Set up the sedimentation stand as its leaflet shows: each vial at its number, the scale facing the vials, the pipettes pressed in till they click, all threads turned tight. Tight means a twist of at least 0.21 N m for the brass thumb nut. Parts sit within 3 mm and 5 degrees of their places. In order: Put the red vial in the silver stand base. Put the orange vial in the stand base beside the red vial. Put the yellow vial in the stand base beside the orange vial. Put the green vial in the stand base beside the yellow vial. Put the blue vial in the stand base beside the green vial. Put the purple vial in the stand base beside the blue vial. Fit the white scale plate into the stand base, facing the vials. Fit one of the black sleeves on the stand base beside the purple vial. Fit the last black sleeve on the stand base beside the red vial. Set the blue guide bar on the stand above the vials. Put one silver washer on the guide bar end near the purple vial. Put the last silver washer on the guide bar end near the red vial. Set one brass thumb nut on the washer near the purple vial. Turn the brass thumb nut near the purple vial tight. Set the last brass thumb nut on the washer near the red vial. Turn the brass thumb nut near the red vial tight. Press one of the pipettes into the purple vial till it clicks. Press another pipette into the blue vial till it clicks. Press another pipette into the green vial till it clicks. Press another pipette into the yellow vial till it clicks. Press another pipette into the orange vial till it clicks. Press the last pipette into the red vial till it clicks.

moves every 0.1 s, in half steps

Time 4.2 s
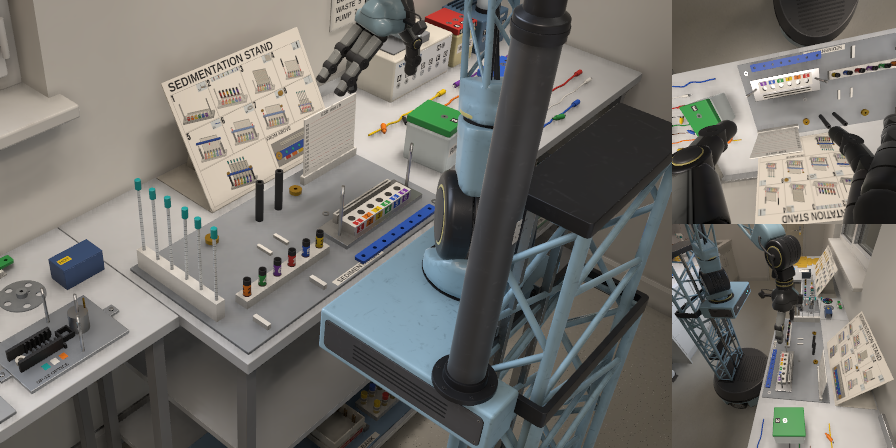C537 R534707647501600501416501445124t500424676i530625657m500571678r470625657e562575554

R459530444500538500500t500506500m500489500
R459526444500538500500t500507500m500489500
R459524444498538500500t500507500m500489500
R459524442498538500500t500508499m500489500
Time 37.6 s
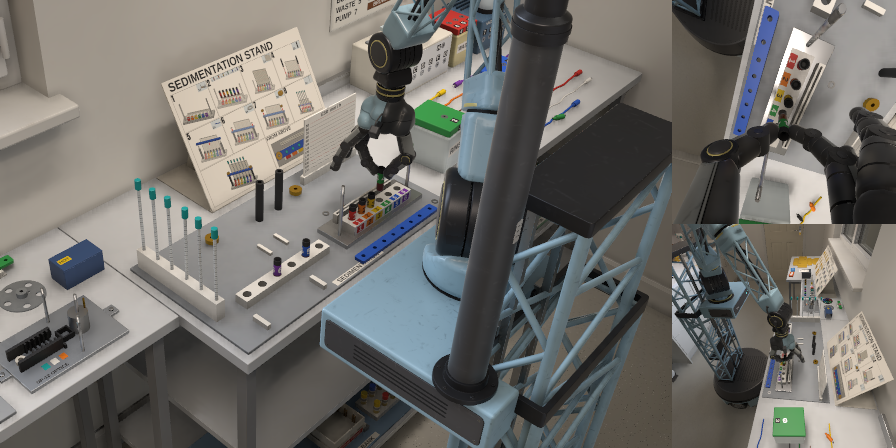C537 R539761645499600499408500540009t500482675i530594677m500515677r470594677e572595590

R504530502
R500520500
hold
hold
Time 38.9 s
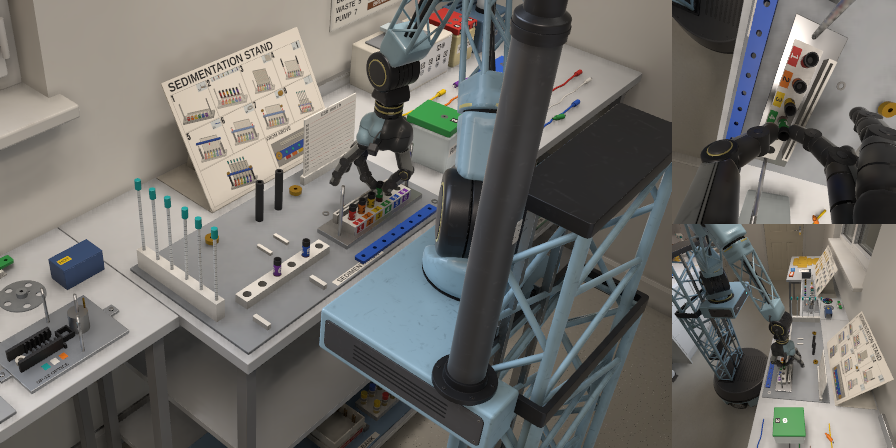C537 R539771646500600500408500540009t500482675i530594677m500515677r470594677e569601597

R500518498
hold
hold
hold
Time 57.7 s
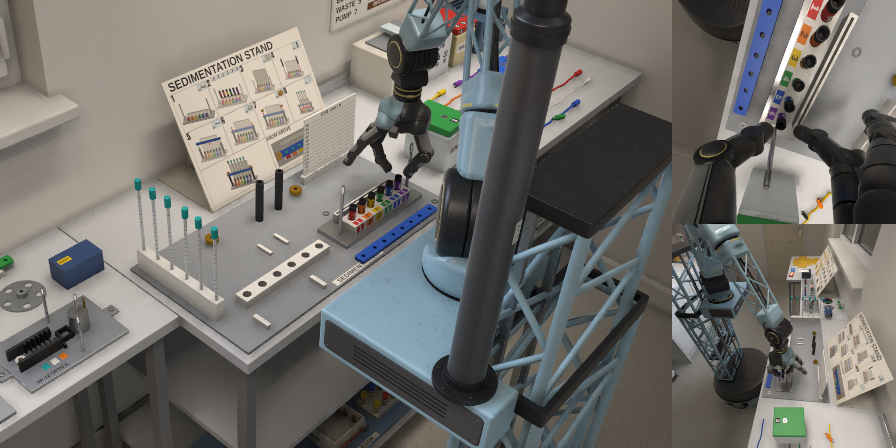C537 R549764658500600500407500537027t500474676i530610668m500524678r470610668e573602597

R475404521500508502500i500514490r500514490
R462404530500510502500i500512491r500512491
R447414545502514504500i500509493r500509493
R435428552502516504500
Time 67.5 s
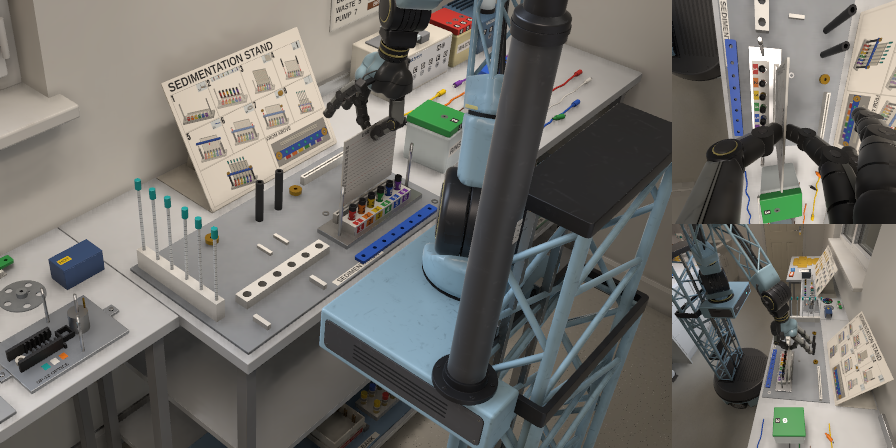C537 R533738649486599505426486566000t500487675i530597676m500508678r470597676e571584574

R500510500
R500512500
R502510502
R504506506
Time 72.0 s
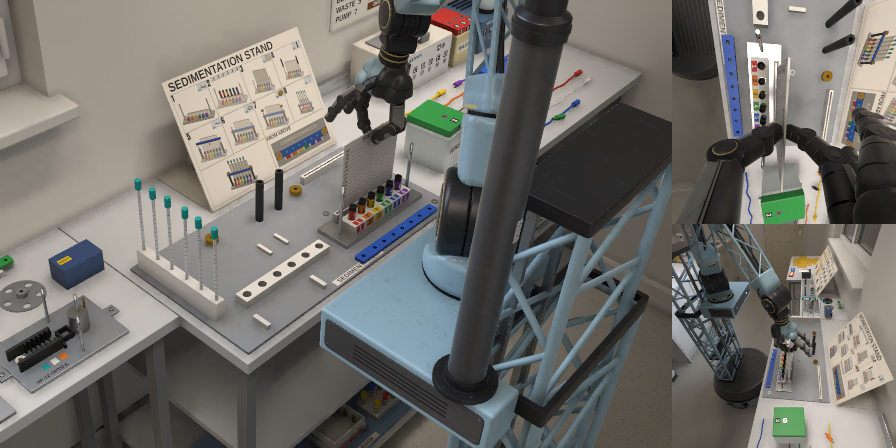C537 R533741650487599506427487567000t500488675i530597676m500508677r470597676e570585576

R500498500500500500500m500480490
hold
hold
hold
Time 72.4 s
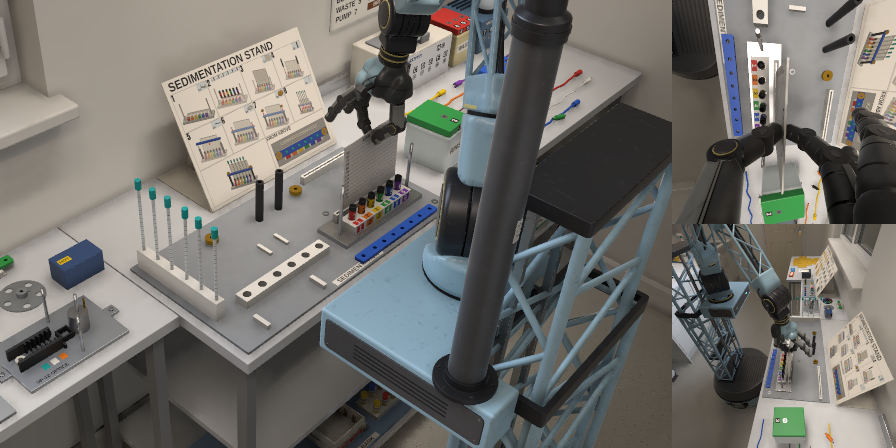C537 R533741650487599506427487567000t500488675i530597676m500508677r470597676e570585576

hold
hold
R500494498502500498500
R498486496
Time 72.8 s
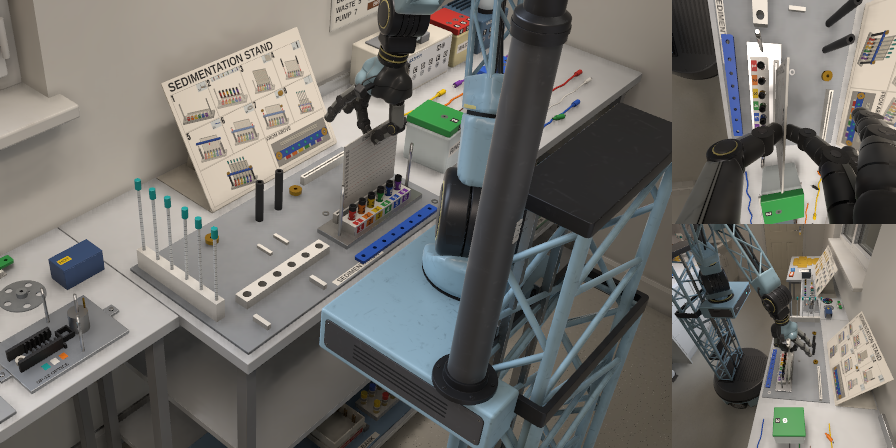C537 R533741650488599506427487567000t500488675i530597676m500508677r470597676e569585576

R496482494
R496482496
R498486498
hold
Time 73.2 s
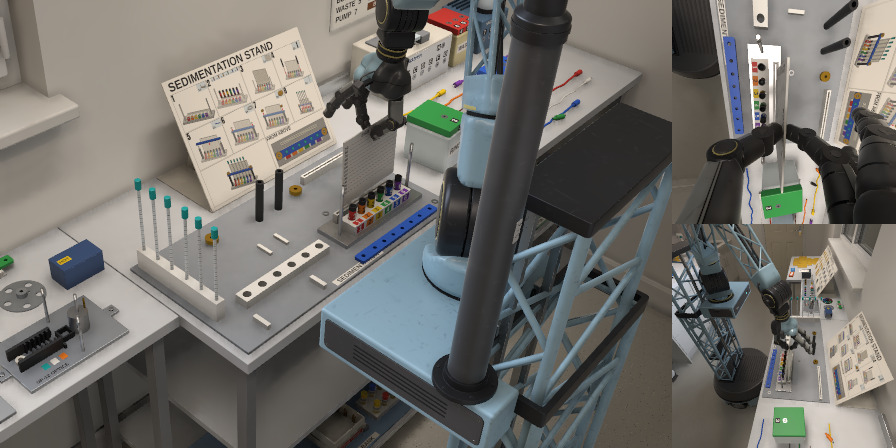C537 R532738649488599507427487567000t500488675i530597676m500508677r470597676e569583573

hold
hold
hold
hold
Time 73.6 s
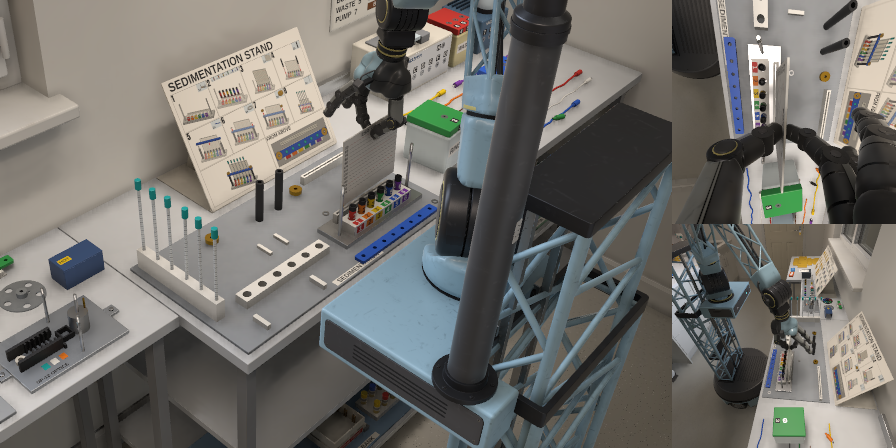C537 R532738649488599507427487567000t500488675i530597676m500508677r470597676e569583572

R500500500498498502500
R500504502496498504500
R500508502
R500510500496500502500
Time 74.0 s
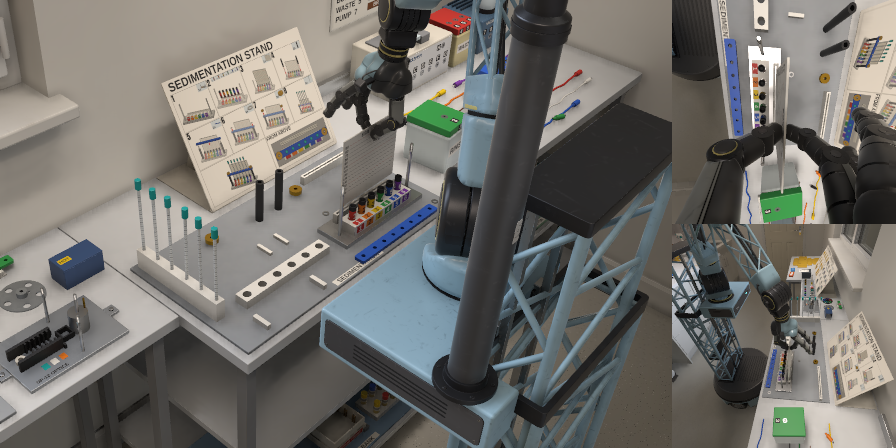C537 R532738649487599505426487566000t500488675i530597676m500508677r470597676e570584574

R500510498498500500500
R500510500
R502510502
R504506504
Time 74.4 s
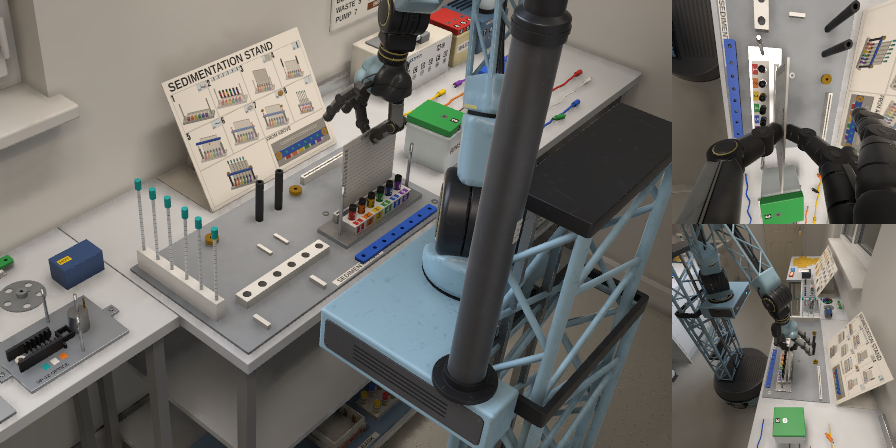C537 R532741649486599504427487567000t500488675i530597676m500508677r470597676e570585576

R504504506
R500506502502500498500
R496508496504500498500
R496508492504500496500
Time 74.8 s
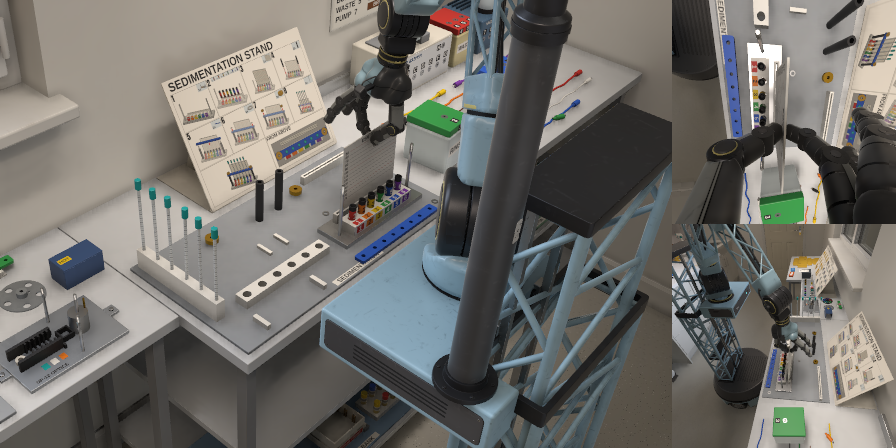C537 R533742650487599505426487566000t500488675i530597676m500508677r470597676e570585577

R498508494504500496500
R496510496504500498500
R494510494504500498500
R498510492
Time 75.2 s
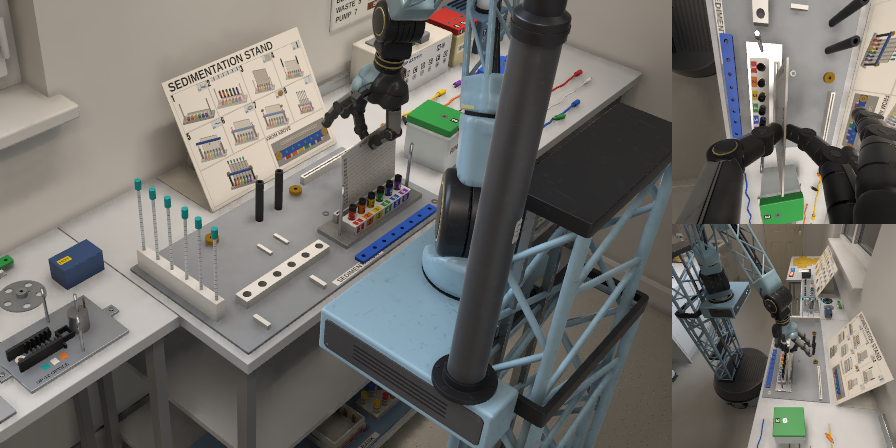C537 R532744648489599508426487566000t500488675i530597676m500508677r470597676e567585576

R500512494
R500500500
hold
hold
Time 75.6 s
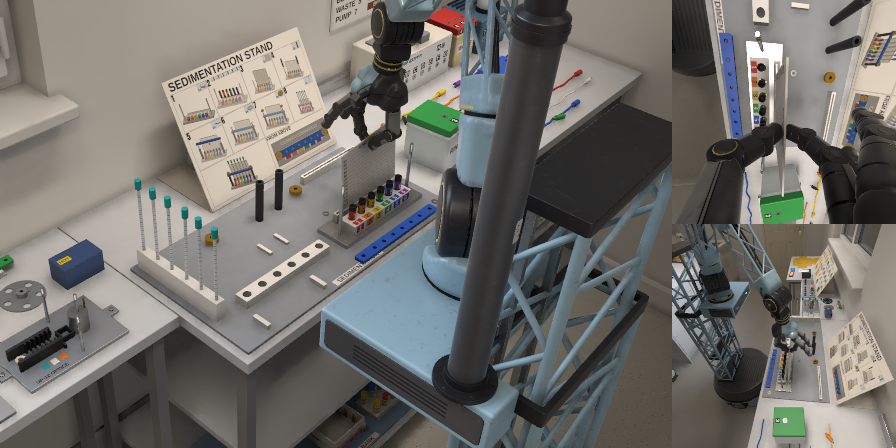C537 R532744648490599509426487566000t500488675i530597676m500508677r470597676e566585576

hold
R500500500
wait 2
R500494502
R500488502498500502500
R500480502
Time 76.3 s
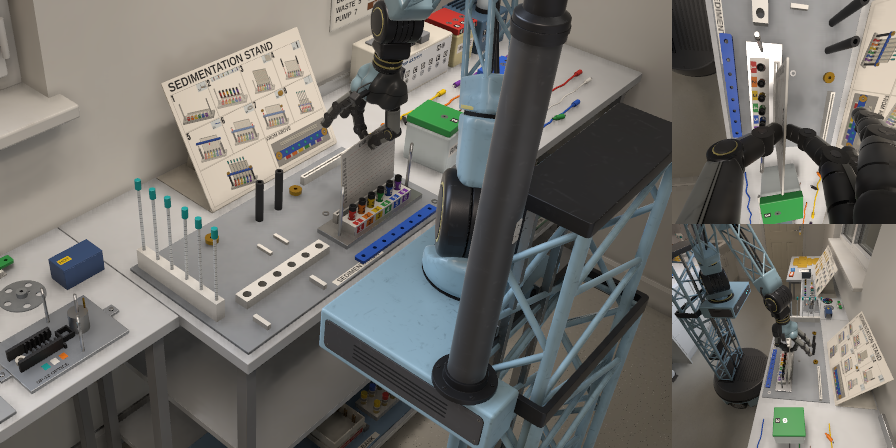C537 R531743648489599508426487566000t500488675i530597676m500508677r470597676e567585576

R502476502496500504500
R502474504
R502476504496500504500
R502482504
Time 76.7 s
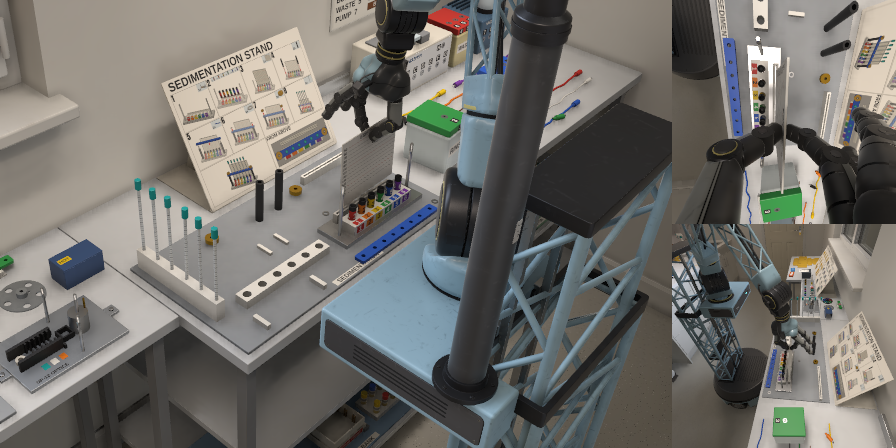C537 R532738649487599506426486566000t500488675i530597676m500508677r470597676e569584574

hold
R500498500498500500500
hold
hold
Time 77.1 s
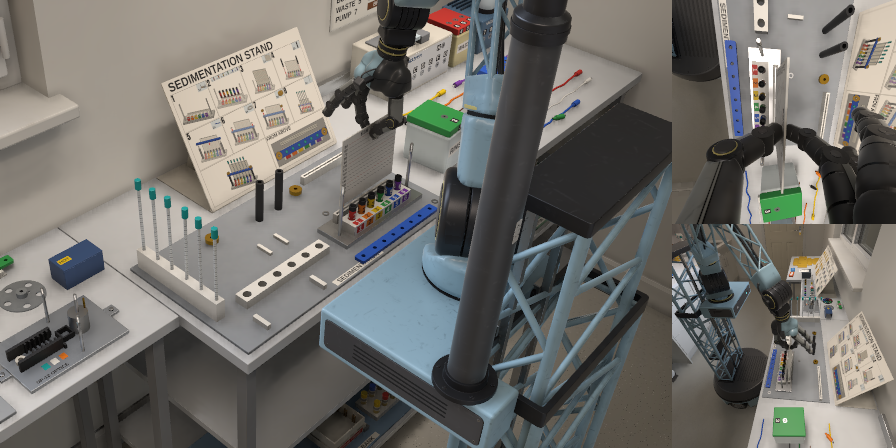C537 R532738649487599505426487567000t500488675i530597676m500508677r470597676e570584574

hold
hold
R502502498
R502506498
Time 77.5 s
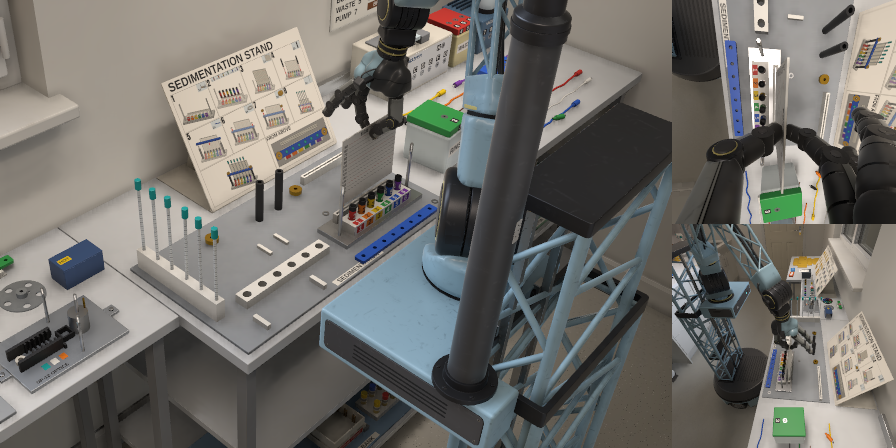C537 R532738649487599505426487567000t500488675i530597676m500508677r470597676e570584574

R502508498502500500500
R500510498
R500510498
R502510502
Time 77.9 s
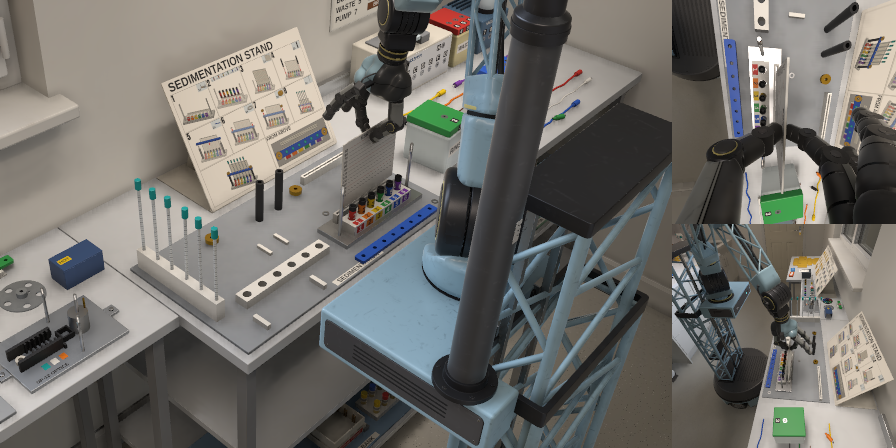C537 R532740648487599505426486566000t500488675i530597676m500508677r470597676e570584575

R504508506
R506504506
R502506502
R498508498502500498500
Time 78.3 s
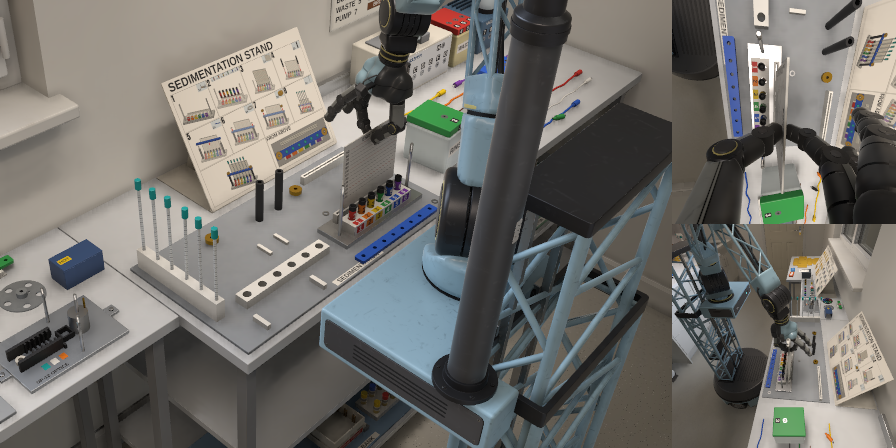C537 R533741649487599505427486566000t500488675i530597676m500508677r470597676e570585576

R496510494504500496500
R496508494506500496500
R496508492
R496510494502500498500
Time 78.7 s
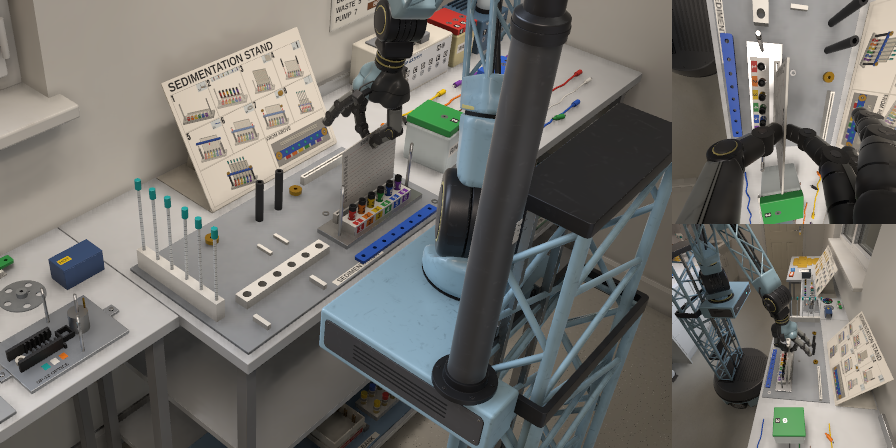C537 R532743648489599508426486566000t500488675i530597676m500508677r470597676e568585576

R498510494502500498500
R498510494502500498500
R500510494502500500500
R500498500500500500500
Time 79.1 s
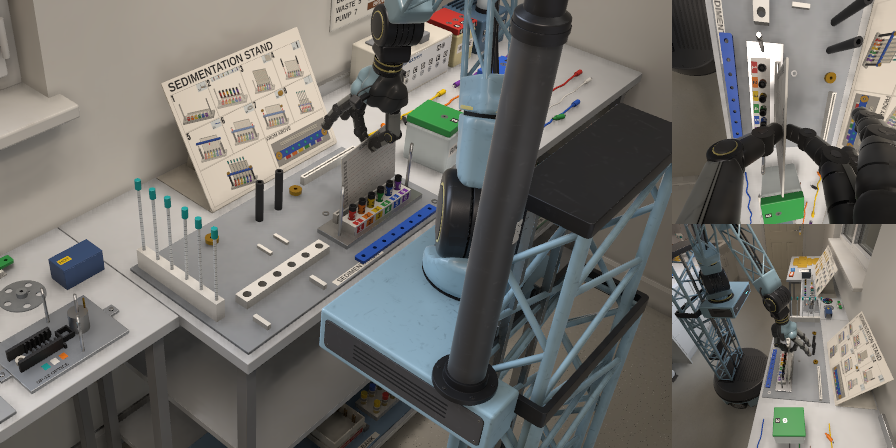C537 R532744647490599510426486566000t500488675i530597676m500508677r470597676e566585576

hold
R498500502
hold
hold
hold
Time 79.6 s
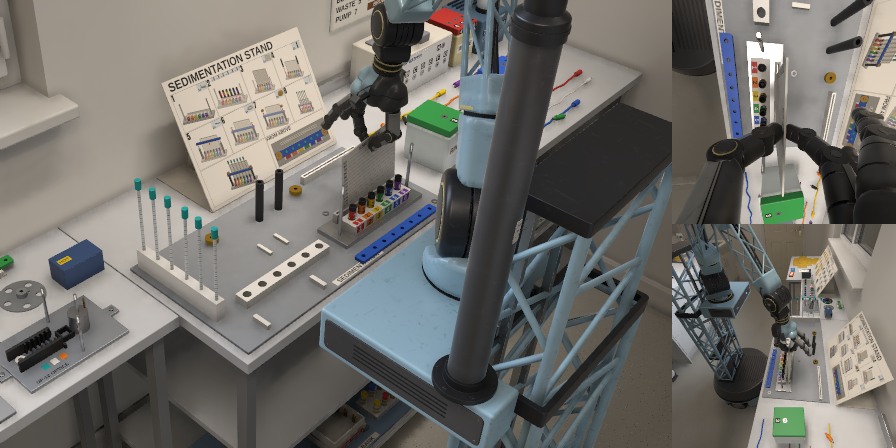C537 R532744648490599509426486566000t500488675i530597676m500508677r470597676e566585576

R500492500500500502500
R500484502
R502478502498500504500
R502476502496500504500
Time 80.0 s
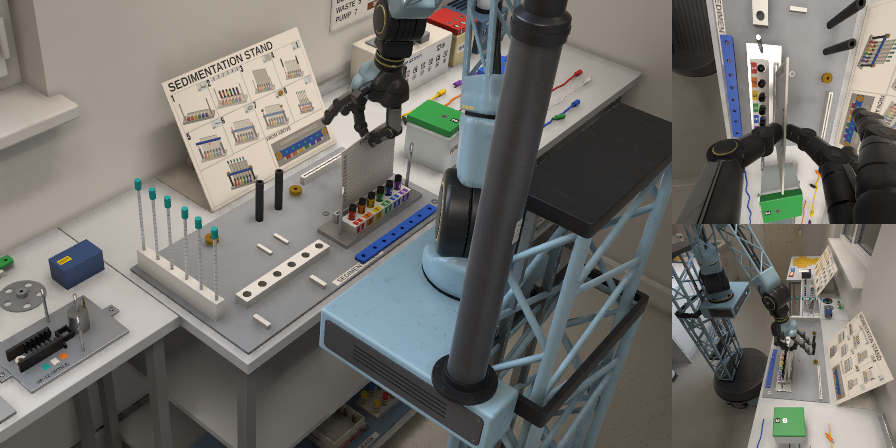C537 R532741648488599509426485566000t500488675i530597676m500508677r470597676e567584574

R504476504
R502476504496500502500
R500484502
hold
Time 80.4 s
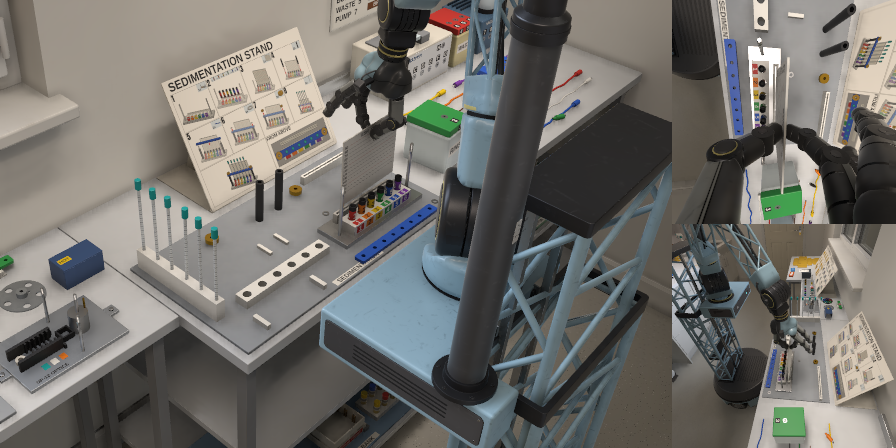C537 R532737648487599507427486566000t500488675i530597676m500508677r470597676e569583572

R500498500
hold
hold
hold
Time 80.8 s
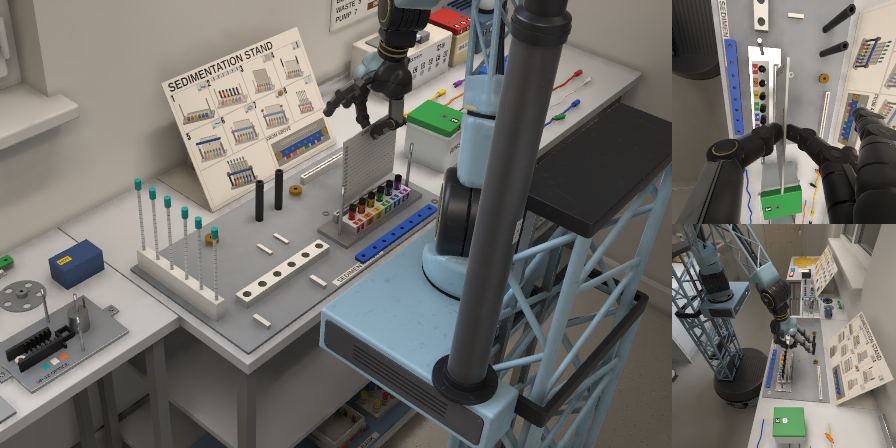C537 R532737648487599506427486566000t500488675i530597676m500508677r470597676e569583572

R500500500498500500500
R500504502
R500506504496502500500
R500510502
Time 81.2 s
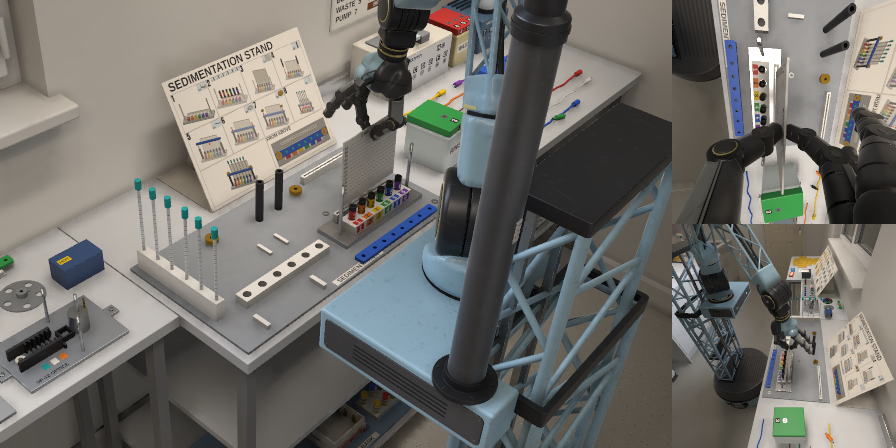C537 R532738649487599505427487567000t500488675i530597676m500508677r470597676e570584574

R500510500
R500510498
R500510500
R504508504
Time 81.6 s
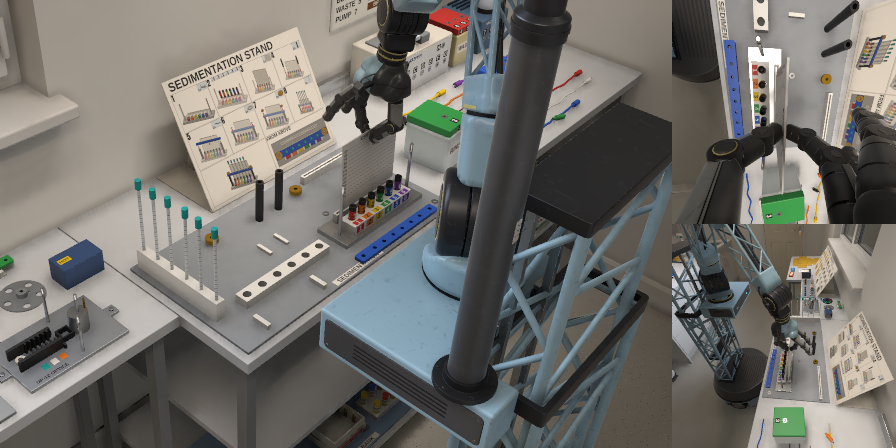C537 R532741649487599504427487567000t500488675i530597676m500508677r470597676e570585575

R506506506
R504504504
R498508498502500498500
R496510496504500496500
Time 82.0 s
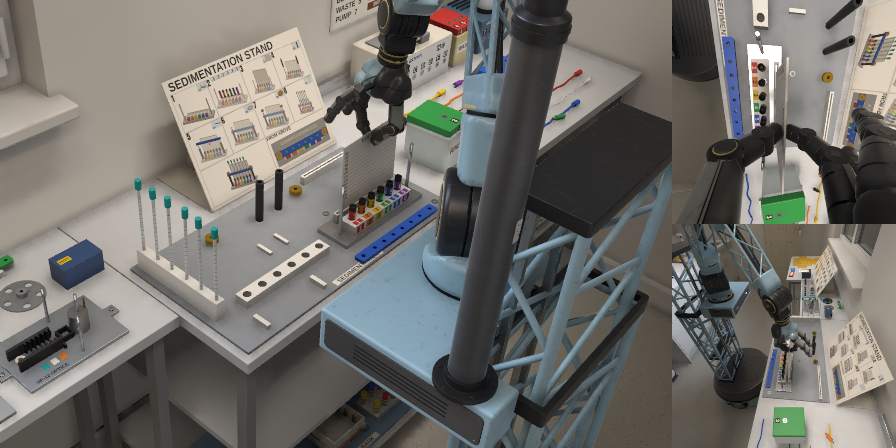C537 R533742649488599505427487567000t500488675i530597676m500508677r470597676e569585577

R496510494504500496500
R496508494504500498500
R496508494504500498500
R496510492
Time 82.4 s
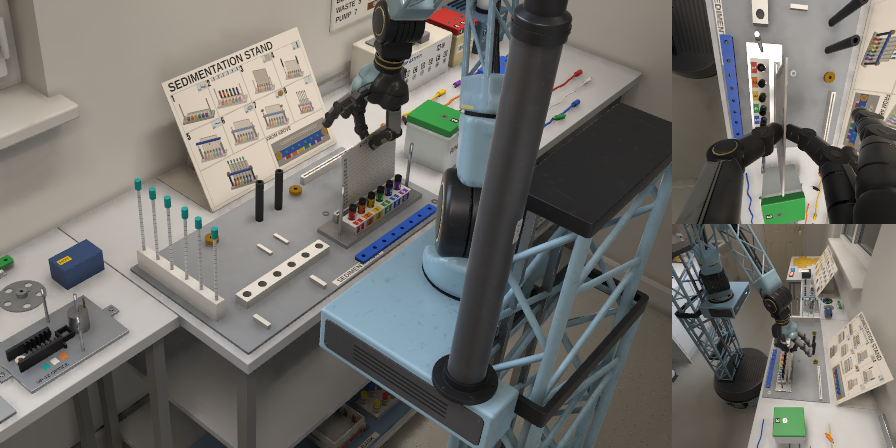C537 R532744648489599508427487567000t500488675i530597676m500508677r470597676e567585576

R496510492502500498500
R500512494502500500500
R500500500500500500500
hold
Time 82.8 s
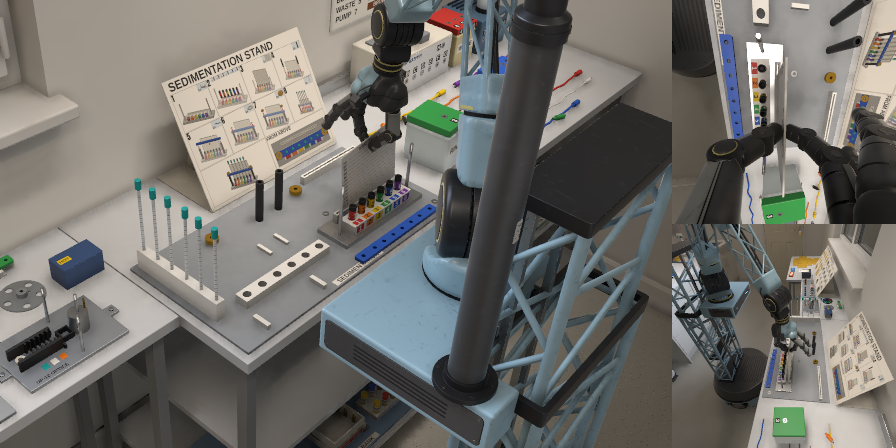C537 R532744648490599509427487567000t500488675i530597676m500508677r470597676e566585576

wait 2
R500500500
hold
R500498500
R500492500
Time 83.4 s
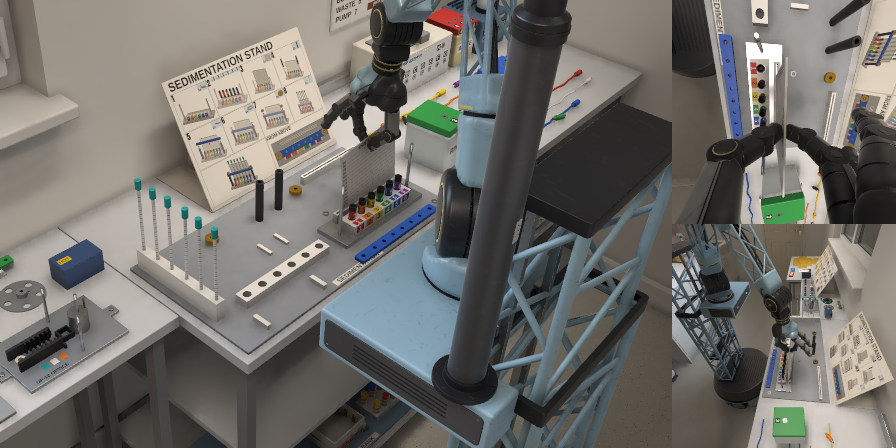C537 R531744648490599508427487567000t500488675i530597676m500508677r470597676e566585576

R500484502498500502500
R502478504496500504500
R504474504496500504500
R504474504496500504500
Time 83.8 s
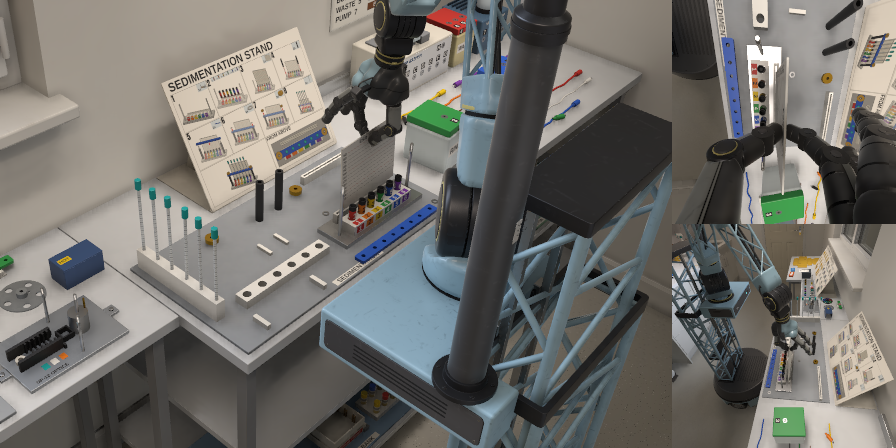C537 R532741648488599506427487567000t500488675i530597676m500508677r470597676e568584574

R500476504496500502500
R500486502
R502494502
R502498500
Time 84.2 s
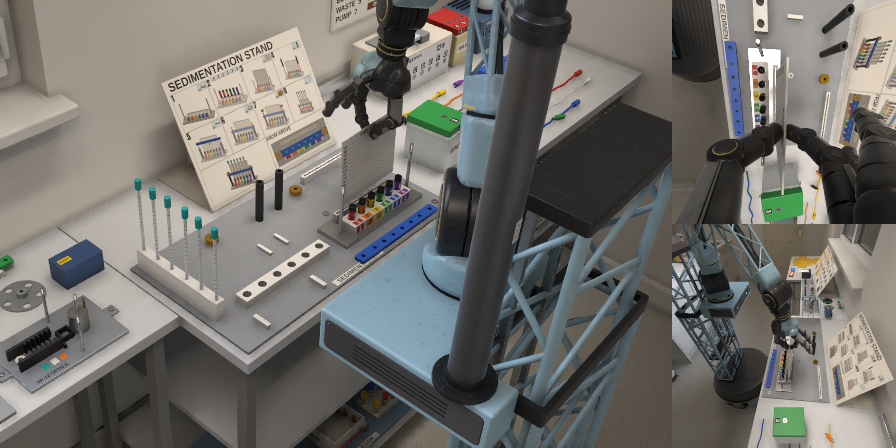C537 R532737649487599505427487567000t500488675i530597676m500508677r470597676e569583573

hold
hold
hold
R502502500
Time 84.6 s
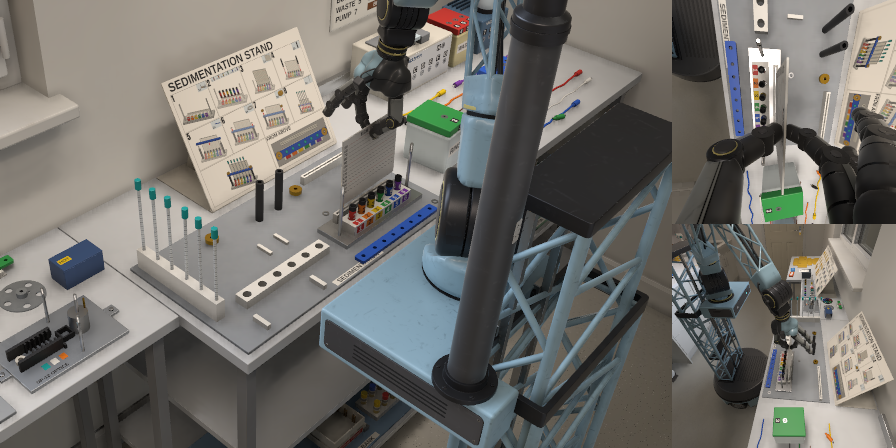C537 R532737649487599505427487567000t500488675i530597676m500508677r470597676e569583573

R504506500
R504510500
R502510500
R500510500
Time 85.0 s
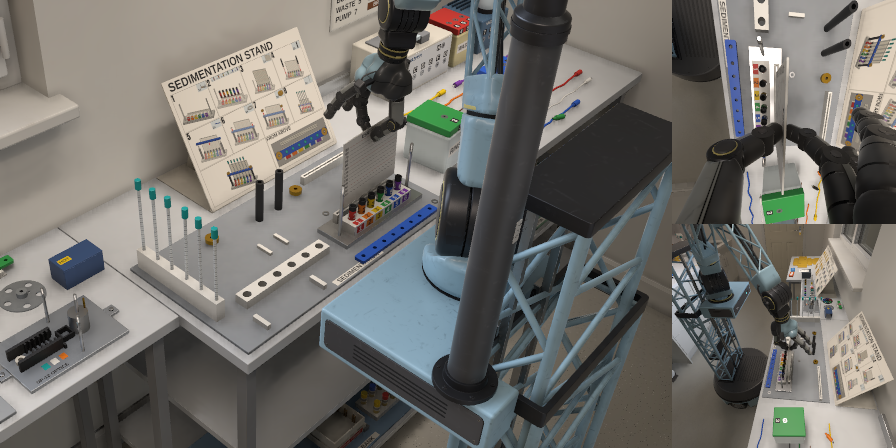C537 R533739649487599505427487567000t500488675i530597676m500508677r470597676e569584574

R500510502
R502508504
R506504506500500502500
R504506502502500500500
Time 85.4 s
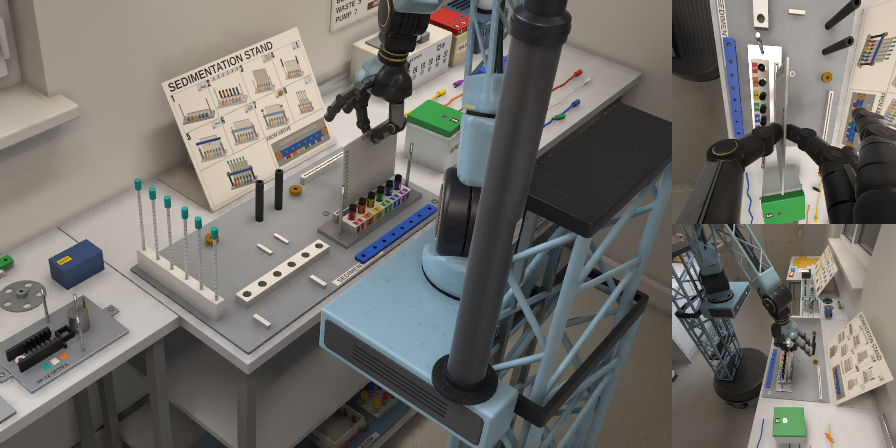C537 R533741650487599505427487567000t500488675i530597676m500508677r470597676e570585576

R500508498504500498500
R494510494504500496500
R494508494504500496500
R494508494
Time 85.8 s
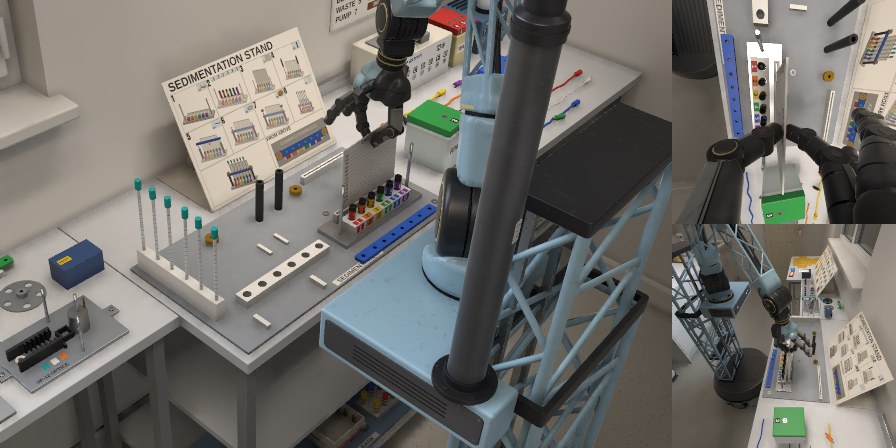C537 R533743649489599507427487567000t500488675i530597676m500508677r470597676e568585576

R496508494502500498500
R496510494502500498500
R498510494504500498500
R500512494502500500500
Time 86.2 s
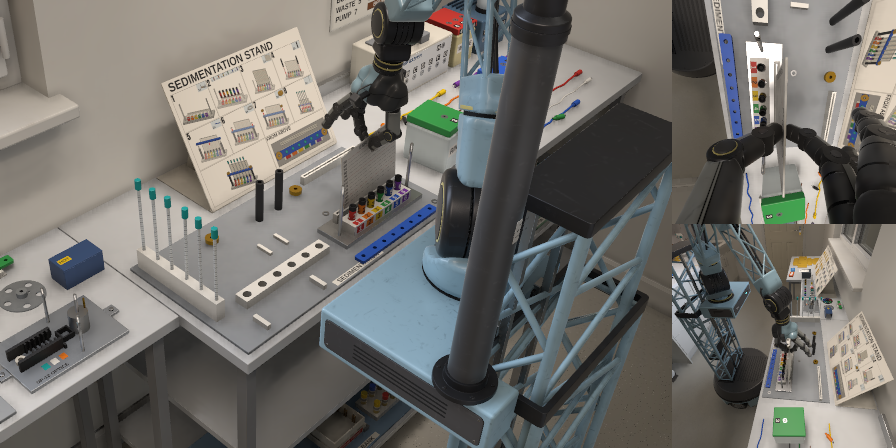C537 R532744648490599509427487567000t500488675i530597676m500508677r470597676e566585576

R500498500
hold
R498500502
hold
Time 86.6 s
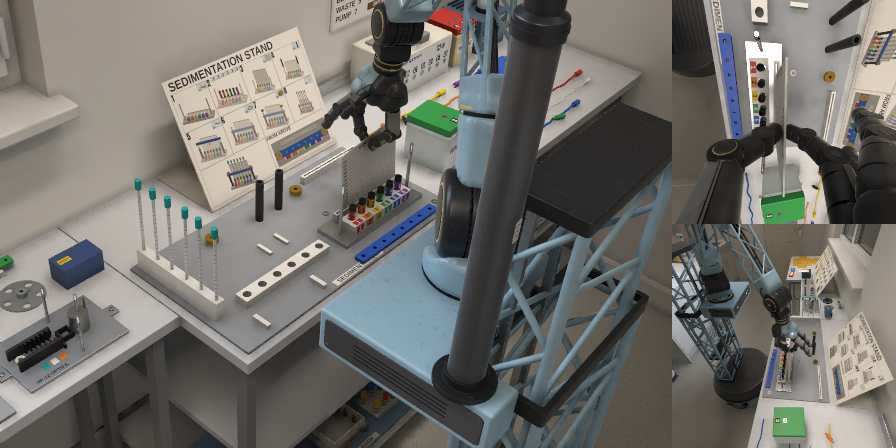C537 R532744648490599509427486567000t500488675i530597676m500508677r470597676e566585576

hold
hold
R500492500500500502500
R502484500498500502500
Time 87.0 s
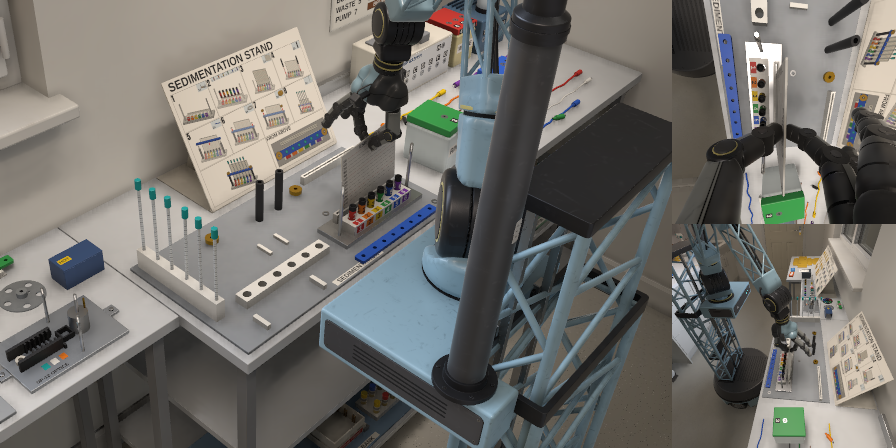C537 R532743648489599509427486567000t500488675i530597676m500508677r470597676e566585576

R504476502496500502500
R502474504496500504500
R502476504496500504500
R502478502
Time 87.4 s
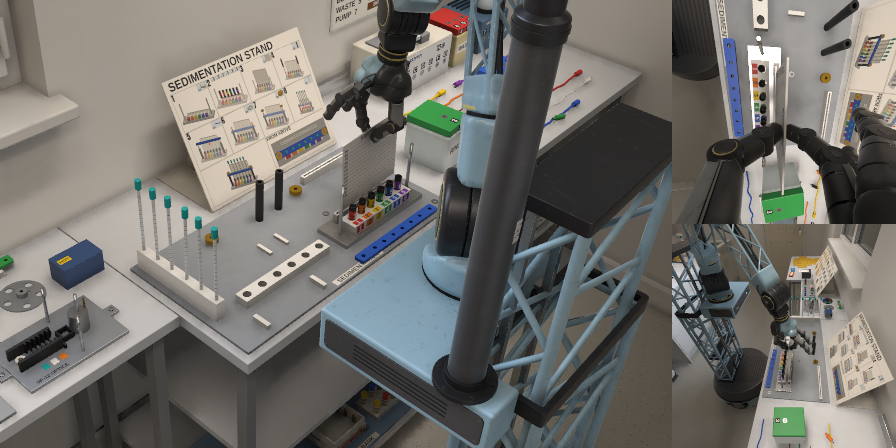C537 R532739648487599506427486567000t500488675i530597676m500508677r470597676e569583573

R500484502498500502500
R500492502
hold
hold
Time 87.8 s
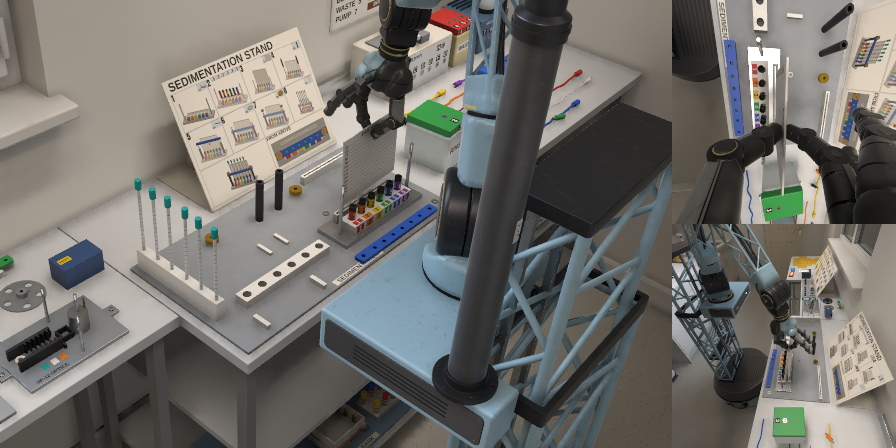C537 R532737649486599506427486567000t500488675i530597676m500508677r470597676e570583573

hold
hold
hold
R500500500
R500502500498500498500
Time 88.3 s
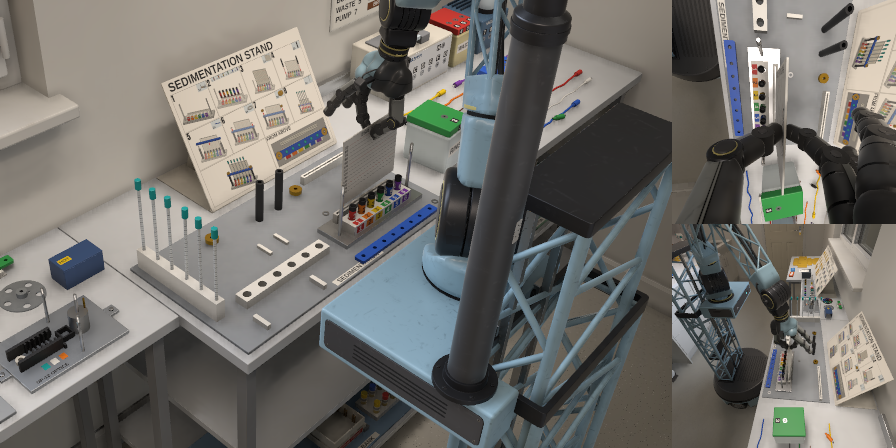C537 R532737649486599506427486567000t500488675i530597676m500508677r470597676e570583573

R500506500
R498510500
R500510500
R500510500
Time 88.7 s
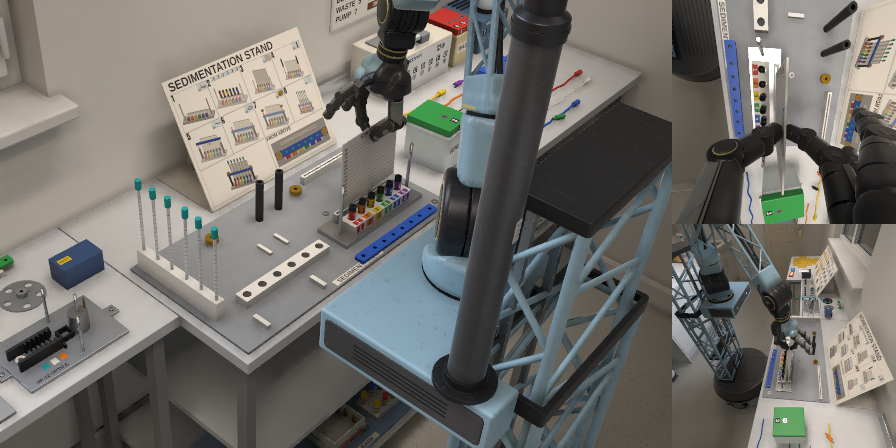C537 R532739649487599505427487567000t500488675i530597676m500508677r470597676e569584574

R502510502
R504508504
R506504506
R502506502502500500500
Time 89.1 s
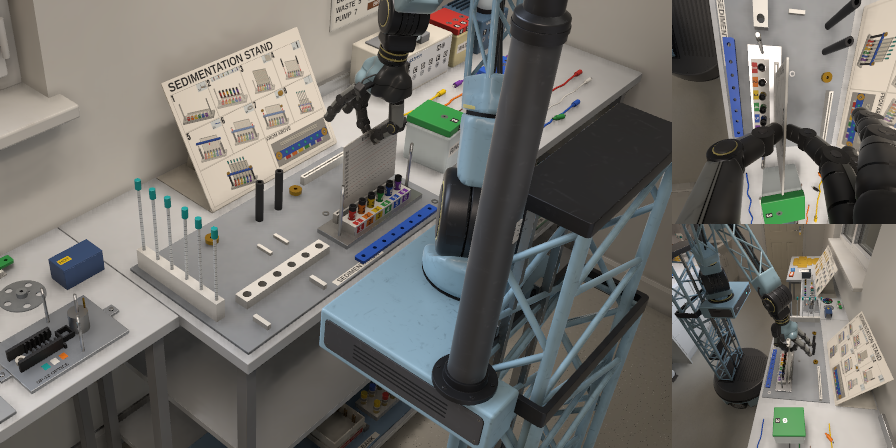C537 R533741650487599505427487567000t500488675i530597676m500508677r470597676e569585576

R498508496504500498500
R494510492504500496500
R494508492504500496500
R496510494
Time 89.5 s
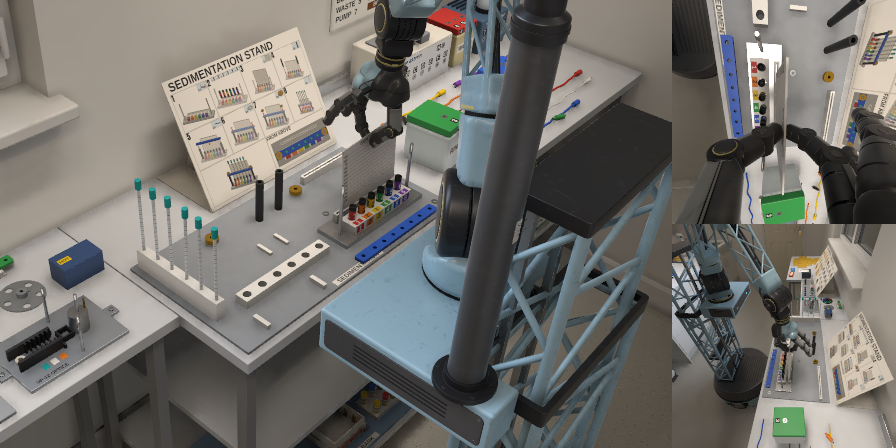C537 R532743649489599507427487567000t500488675i530597676m500508677r470597676e567585576

R498510494502500498500
R496510494502500498500
R498510494
R502510496502500500500
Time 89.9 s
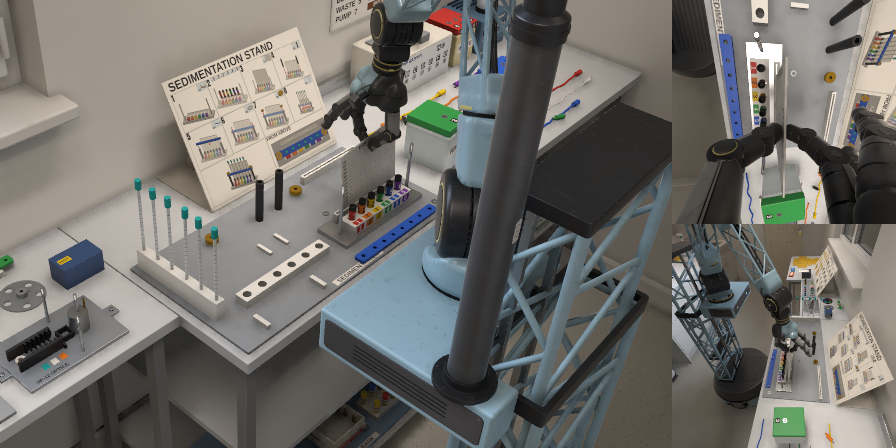C537 R532744648490599509427487567000t500488675i530597676m500508677r470597676e565585576

R500498500
hold
R498500502
hold
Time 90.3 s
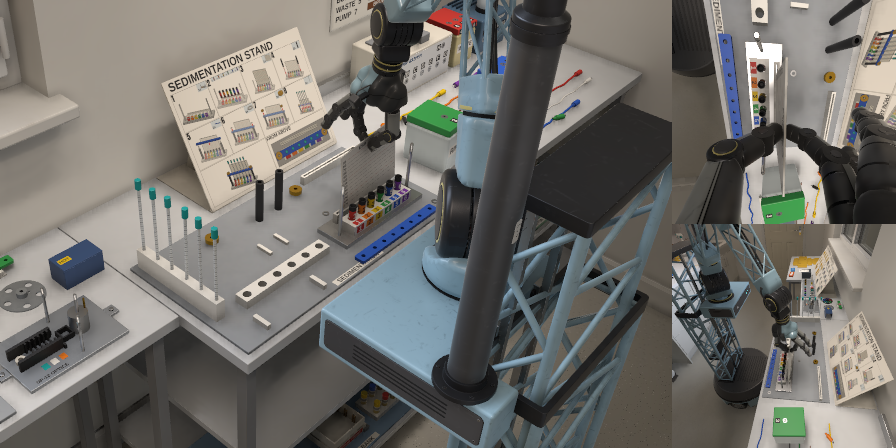C537 R531744648490599509427486567000t500488675i530597676m500508677r470597676e565585576

hold
hold
R500492500500500502500
R502484502498500502500
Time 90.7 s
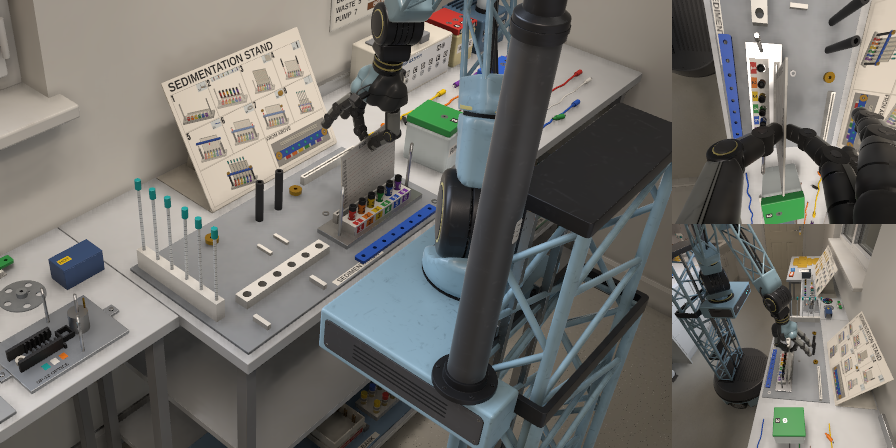C537 R532744648489599509427486567000t500488675i530597676m500508677r470597676e566584575

R502476502496500502500
R502474504496500504500
R502474502496500504500
R504478502496500502500
